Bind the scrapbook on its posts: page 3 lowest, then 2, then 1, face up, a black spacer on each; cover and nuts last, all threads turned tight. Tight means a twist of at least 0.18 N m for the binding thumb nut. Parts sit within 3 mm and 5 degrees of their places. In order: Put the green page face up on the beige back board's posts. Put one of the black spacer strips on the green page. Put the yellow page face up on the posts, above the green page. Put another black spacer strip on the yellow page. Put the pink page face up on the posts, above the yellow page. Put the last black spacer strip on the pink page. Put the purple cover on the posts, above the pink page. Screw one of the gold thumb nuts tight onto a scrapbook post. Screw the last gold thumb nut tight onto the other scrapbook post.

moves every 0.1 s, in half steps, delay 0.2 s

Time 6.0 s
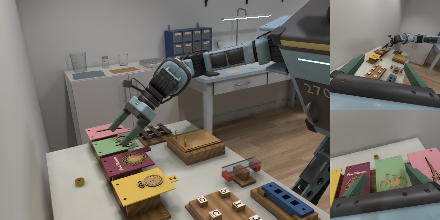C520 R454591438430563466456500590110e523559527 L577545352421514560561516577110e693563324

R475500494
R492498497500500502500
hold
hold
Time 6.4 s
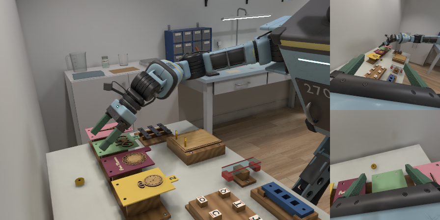C520 R442592435430563466457500590110e522558519 L577545352421514560561516577110e693563324

hold
R498512502
R494524501
R496528499
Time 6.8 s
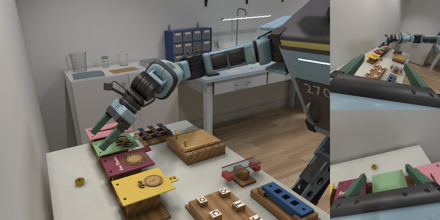C520 R442592435430563466457500590110e522558519 L577545352421514560561516577110e693563324

R498524498
R500514500
hold
hold
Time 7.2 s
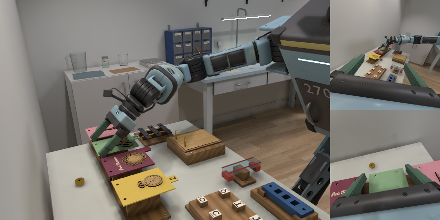C520 R441597435430563467457500590110e522561518 L577545352421514560561516577110e693563324

R500500500500500500460
R500500500500500500460
R500500500500500500460
R500500500500500500490
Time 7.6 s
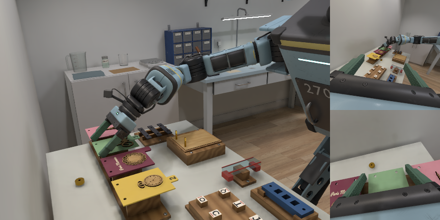C520 R441597435430563466457500590102e522561518 L577545352421514560561516577110e693563324

R500500500500500500490
R500500500500500500490
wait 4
R500484500
R506466501
R532460505
R563468512
